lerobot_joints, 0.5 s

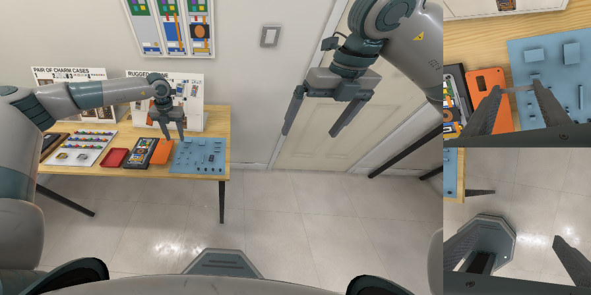R joints 91 46 -59 123 -71 115 -98, 467 -235 1088, 0 0 -100, 0 -100 0, 128. L joints 91 43 -96 98 -91 84 -125, 630 253 875, 0 0 -100, 0 -100 0, 57. Torso joints 655. Base. Camera 134 4 1378, 66 3 -75, 5 -100 0
{"right_j1.pos": 91.2, "right_j2.pos": 45.9, "right_j3.pos": -59.3, "right_j4.pos": 123.0, "right_j5.pos": -70.9, "right_j6.pos": 115.3, "right_j7.pos": -98.3, "right_grip.pos": 100, "left_j1.pos": 90.7, "left_j2.pos": 43.0, "left_j3.pos": -96.4, "left_j4.pos": 97.9, "left_j5.pos": -90.6, "left_j6.pos": 83.9, "left_j7.pos": -125.1, "left_grip.pos": 44, "t1.pos": 655.5, "forward.pos": 0.0, "left.pos": 0.0, "turn_left.pos": 0.0}

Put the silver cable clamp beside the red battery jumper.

{"right_j1.pos": 90.9, "right_j2.pos": 45.9, "right_j3.pos": -59.5, "right_j4.pos": 123.2, "right_j5.pos": -71.3, "right_j6.pos": 115.1, "right_j7.pos": -98.4, "right_grip.pos": 100, "left_j1.pos": 90.0, "left_j2.pos": 55.0, "left_j3.pos": -96.9, "left_j4.pos": 95.4, "left_j5.pos": -91.0, "left_j6.pos": 83.2, "left_j7.pos": -139.6, "left_grip.pos": 42, "t1.pos": 659.1, "forward.pos": 0.0, "left.pos": 0.0, "turn_left.pos": 0.0}
